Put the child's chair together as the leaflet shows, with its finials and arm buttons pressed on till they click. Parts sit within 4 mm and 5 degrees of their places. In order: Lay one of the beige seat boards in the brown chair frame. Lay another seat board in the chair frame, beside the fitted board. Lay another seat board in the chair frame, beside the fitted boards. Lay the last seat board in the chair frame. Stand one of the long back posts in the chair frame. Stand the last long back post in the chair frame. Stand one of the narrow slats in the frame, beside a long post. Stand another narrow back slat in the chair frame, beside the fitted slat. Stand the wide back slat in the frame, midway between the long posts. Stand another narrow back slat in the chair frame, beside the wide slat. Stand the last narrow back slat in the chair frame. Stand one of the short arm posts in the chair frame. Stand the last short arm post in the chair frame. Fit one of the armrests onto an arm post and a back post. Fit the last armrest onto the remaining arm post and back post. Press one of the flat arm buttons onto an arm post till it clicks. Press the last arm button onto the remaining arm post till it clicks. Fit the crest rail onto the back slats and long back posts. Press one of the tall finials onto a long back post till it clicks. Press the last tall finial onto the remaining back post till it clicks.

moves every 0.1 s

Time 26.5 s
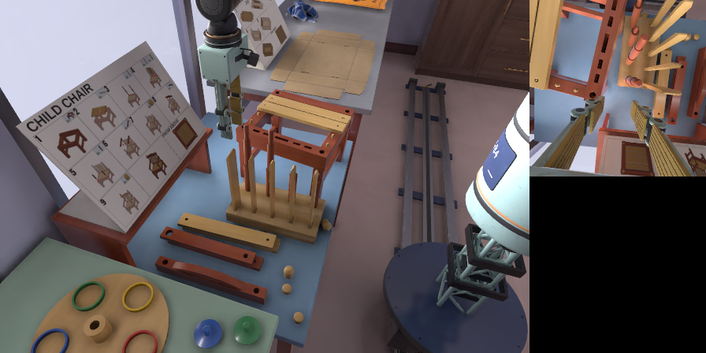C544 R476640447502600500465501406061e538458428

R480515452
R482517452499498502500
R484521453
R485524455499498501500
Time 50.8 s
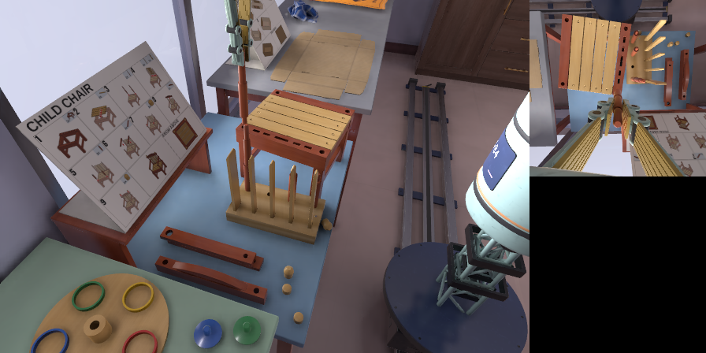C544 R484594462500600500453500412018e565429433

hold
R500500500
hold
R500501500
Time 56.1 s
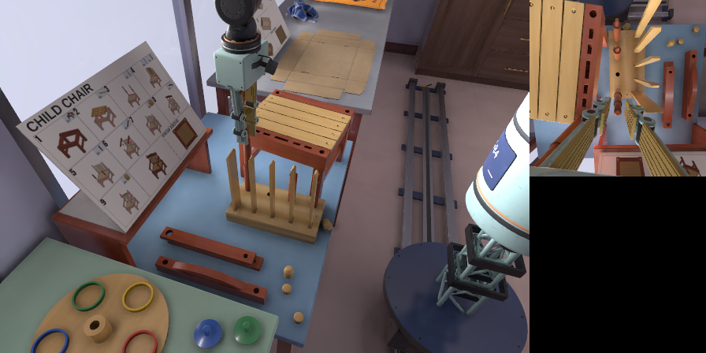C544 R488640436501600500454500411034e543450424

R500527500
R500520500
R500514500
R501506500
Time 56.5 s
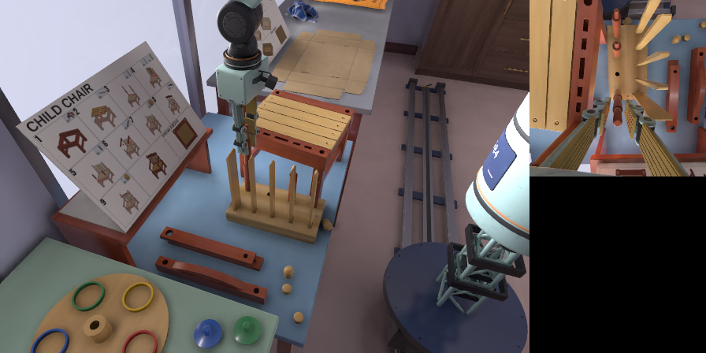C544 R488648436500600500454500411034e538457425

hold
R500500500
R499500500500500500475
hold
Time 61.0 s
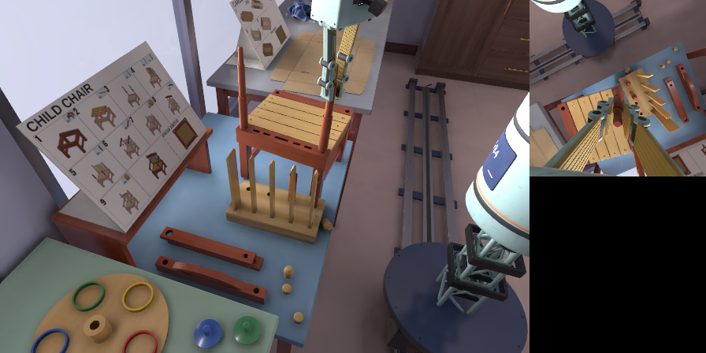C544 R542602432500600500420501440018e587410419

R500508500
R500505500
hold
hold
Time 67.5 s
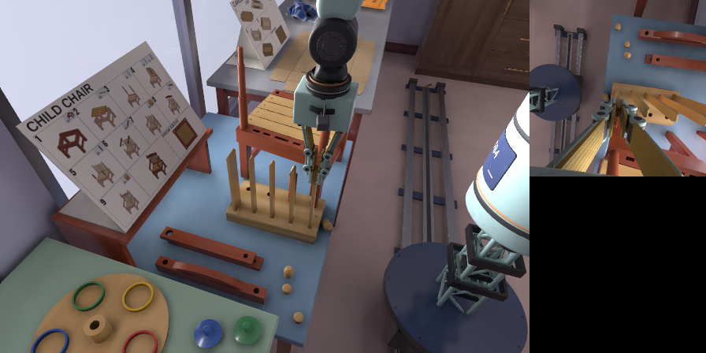C544 R533642399501600499405502532008e547442400

R499475499500497500500
R497472495500492500500
R494467491500486501500
R489460488500483503500
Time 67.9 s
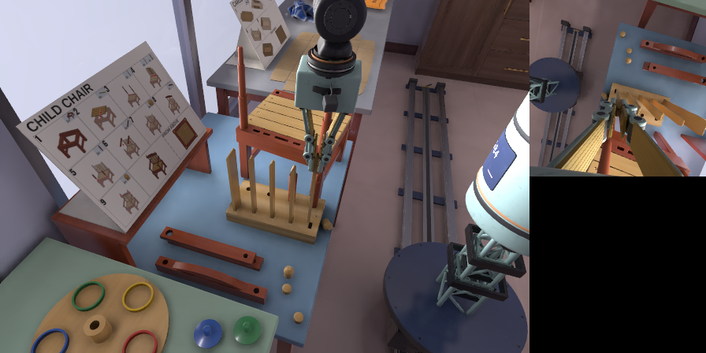C544 R531629397500600499401500517008e556431398

R486452486500483505500
R484448487500484506500
R483448490500484506500
R482448495500483506500
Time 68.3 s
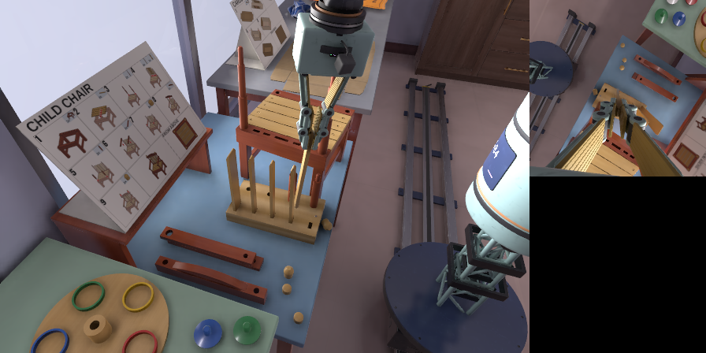C544 R524607392491600499401491492008e575416394

R482447501501483507500
R482449510502484506500
R481453519502483505500
R480460531503482503500
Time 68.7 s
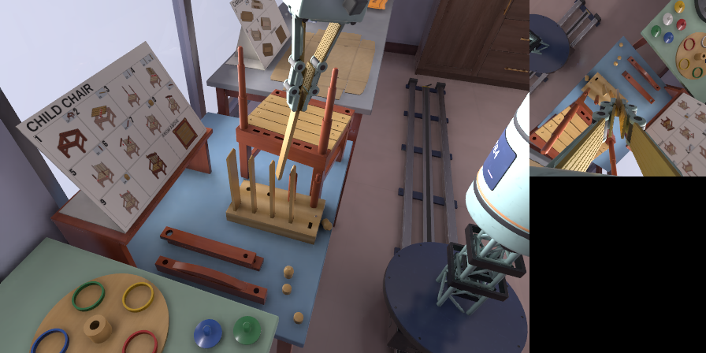C544 R516585397483599498407484466008e593404396

R481469541504482501500
R482480548505482499500
R482490552506482498500
R482500554505483497500
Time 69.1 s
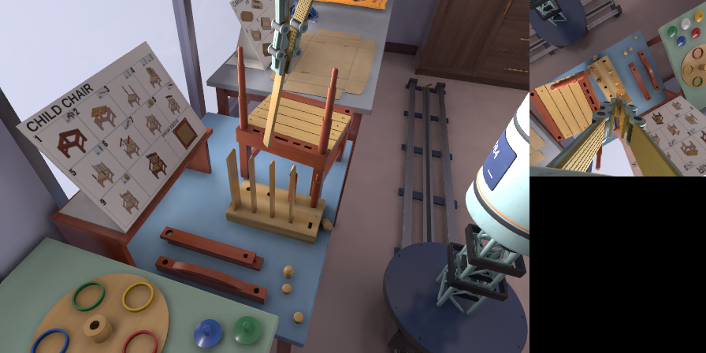C544 R510577415485599499418487444008e597403406

R483506555505483496500
R483513555504483495500
R482517552504484495500
R480521549503484495500
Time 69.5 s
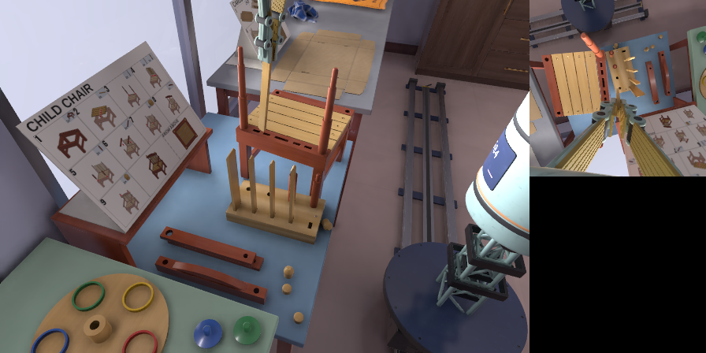C544 R501582440494600499437495423008e586410418

R481522545503485496500
R484522538502488497500
R487520528502491498500
R491516519502493499500
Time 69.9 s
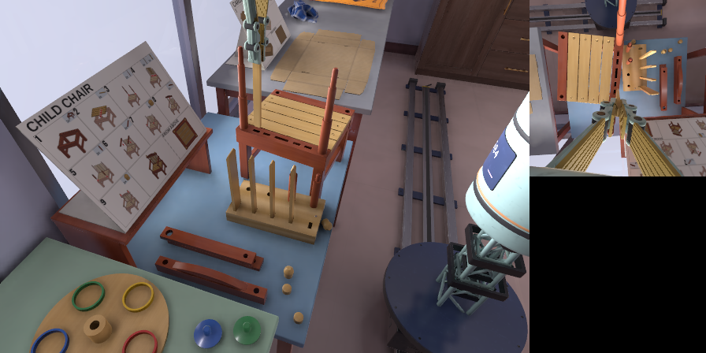C544 R495590454500600499451499413008e574420428

R495513513501495500500
R498508507
hold
R500501499501500500500
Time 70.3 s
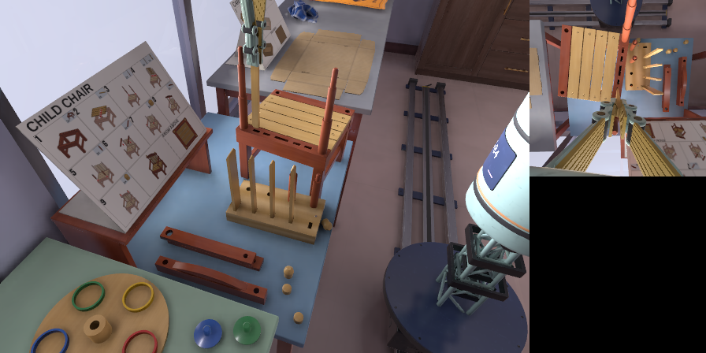C544 R494593457500600500454499411008e571423430

hold
hold
R501503501
R501507501
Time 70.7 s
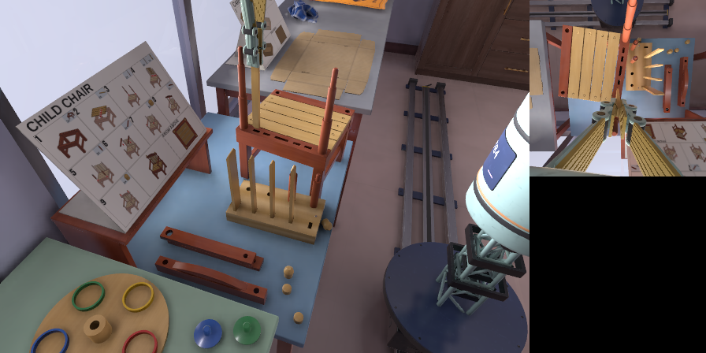C544 R494594457500600500454500411008e571423430

R500511500
R500511499
R500510500
R500510500
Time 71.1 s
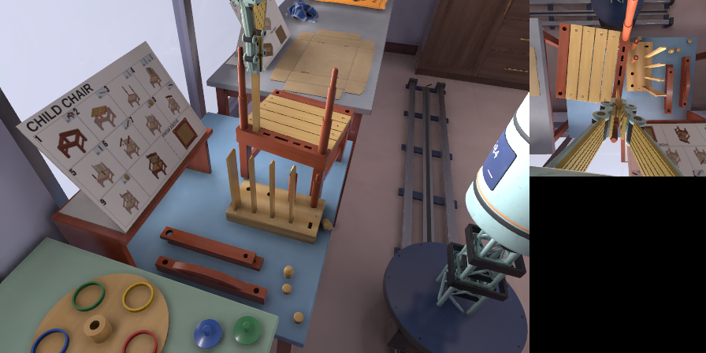C544 R494598457500600500454500411008e568426431

R500510500
R500510500
R501510500
R501509500
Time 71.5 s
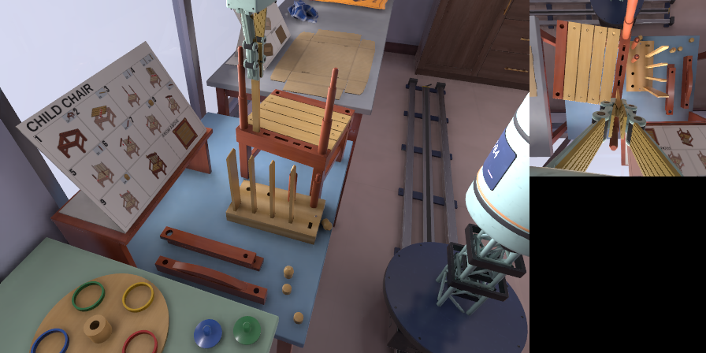C544 R494603457500600500454500411008e566428432

R500506500
hold
hold
R500502500500500500510
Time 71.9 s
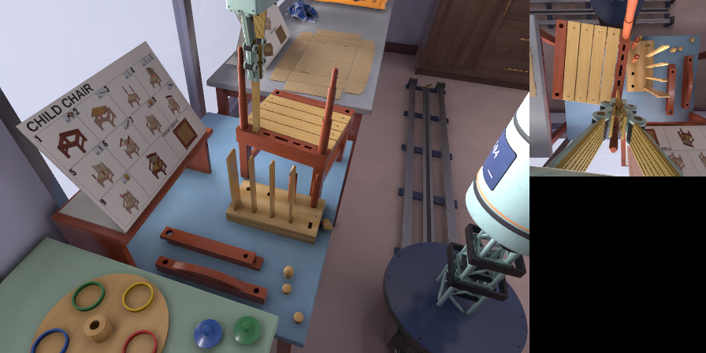C544 R494603457500600500454500411008e565428432

R500502500500500500507
hold
hold
hold
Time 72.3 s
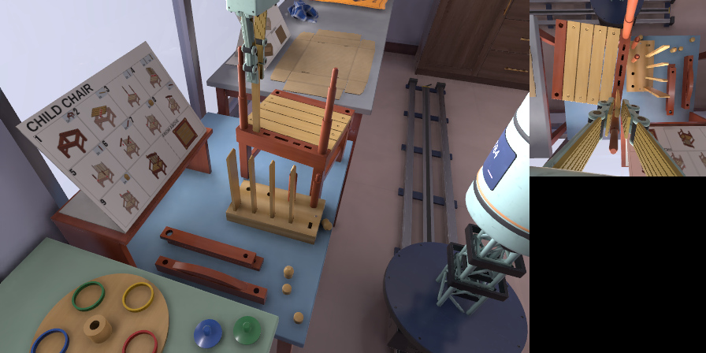C544 R494604457500600500454500411018e565429432

hold
hold
hold
hold
hold
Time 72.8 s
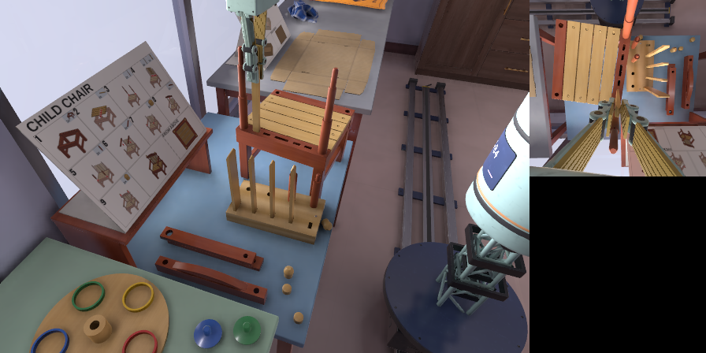C544 R494604457500600500454500411015e565429432

R500491500
R500481500500500500509
R500469500500500501500
R501463498500501501500
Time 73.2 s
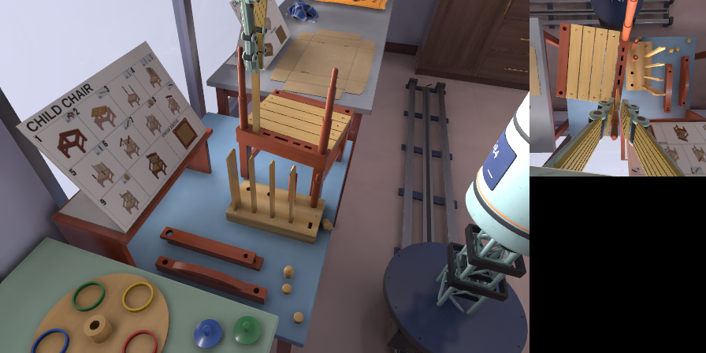C544 R494594457499600500454500411022e570425431

R506465488500507502500
R512472476500514503500
R516485469500518502500
R517495468500519501503
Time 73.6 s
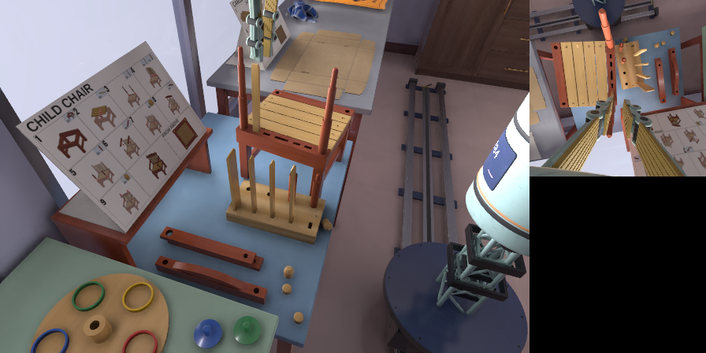C544 R499584446495600502436498423026e580415423

R516505469499519500500
R516511469498519500500
R515518471497518499500
R513524472497518498503
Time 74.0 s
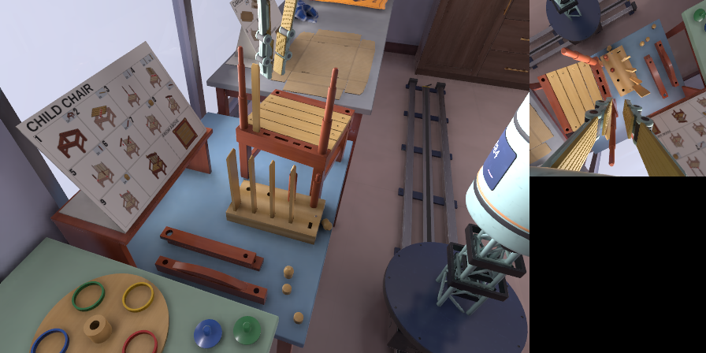C544 R506590433495600501417497444029e582412417

R511529473497518498500
R510531473498518498500
R509533474498519498500
R508534474498519497500
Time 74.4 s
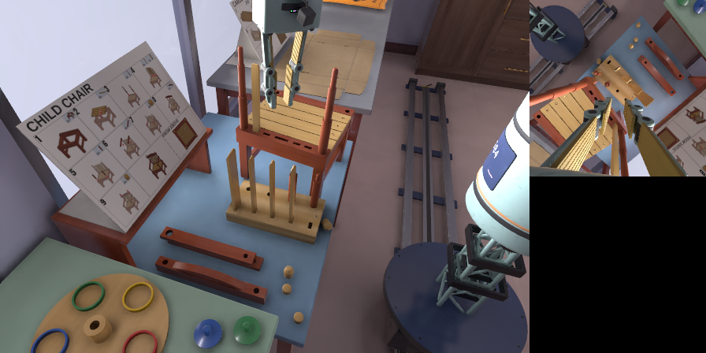C544 R510604422498600501405498470030e573418412

R507531474498518498500
R507528474499518499503
R509525475499519499500
R508523477499518500500
